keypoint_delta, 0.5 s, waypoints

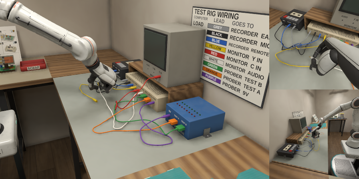R -183 469 1061, -35 89 29, 88 21 42, 0, tips 25 53 155, 26 78 157, 9 63 89, -15 60 79, -31 60 72. Base. Camera 519, 0 40 92, 100 0 0

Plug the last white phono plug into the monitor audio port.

R524467490530506522543506509t502518490i504483490m500501500r500500500l501500500 B500500500
